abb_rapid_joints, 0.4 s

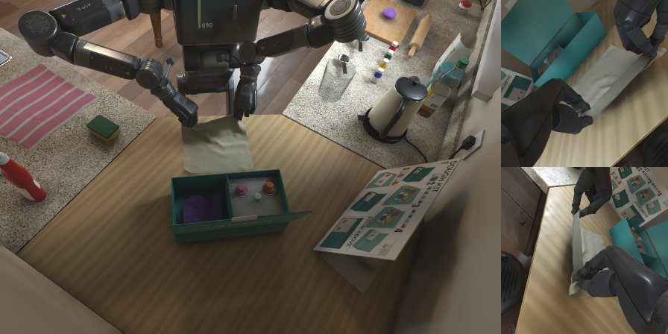R joints 78 67 -100 136 62 -43 16, 304 -144 74, 0 1 -100, 49 87 1, 0, tips 15 43 125, 27 48 125, 6 51 126, -10 43 56, -22 42 51. L joints 111 17 -130 139 37 -67 122, 309 35 87, 1 -1 -100, -95 32 -1, 0, tips 14 -36 125, 22 -49 125, 6 -46 125, -10 -43 56, -22 -42 51. Torso joints 394. Base. Camera 1045 -199 988, -49 22 -85, 22 97 12
T_ROB_R: MoveAbsJ [78.4,66.9,-100.1,136.1,62.2,-42.8,15.7], vmax, fine, tool0;
T_ROB_R: g_MoveTo 0.0;
T_ROB_R: Set_thumb [15.4,43.3,124.6];
T_ROB_R: Set_index [26.9,48.4,125.1];
T_ROB_R: Set_middle [5.8,51.3,126.4];
T_ROB_R: Set_ring [-9.9,42.7,56.0];
T_ROB_R: Set_little [-21.9,41.8,50.6];
T_ROB_L: MoveAbsJ [110.9,16.9,-130.2,139.0,36.7,-66.8,121.7], vmax, fine, tool0;
T_ROB_L: g_MoveTo 0.0;
T_ROB_L: Set_thumb [14.1,-36.2,125.3];
T_ROB_L: Set_index [21.7,-49.4,125.4];
T_ROB_L: Set_middle [6.3,-45.8,124.8];
T_ROB_L: Set_ring [-9.9,-43.3,55.6];
T_ROB_L: Set_little [-22.1,-42.1,50.6];
Set_torso [394.0];
Set_base [0.0,0.0,0.0];

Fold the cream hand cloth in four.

T_ROB_R: MoveAbsJ [79.6,65.7,-99.7,134.6,64.8,-43.6,14.0], vmax, fine, tool0;
T_ROB_R: Set_thumb [19.0,72.3,110.8];
T_ROB_R: Set_index [19.0,34.9,118.8];
T_ROB_R: Set_middle [4.3,35.9,117.2];
T_ROB_R: Set_ring [-10.2,42.2,56.2];
T_ROB_R: Set_little [-21.4,41.5,50.7];
T_ROB_L: MoveAbsJ [111.7,17.8,-130.1,137.5,38.5,-64.7,119.9], vmax, fine, tool0;
T_ROB_L: Set_thumb [18.2,-69.1,110.4];
T_ROB_L: Set_index [19.3,-34.2,118.4];
T_ROB_L: Set_middle [4.2,-32.7,116.3];
T_ROB_L: Set_ring [-10.0,-43.5,55.6];
T_ROB_L: Set_little [-21.5,-41.3,51.1];
Set_base [-0.1,0.0,0.0];
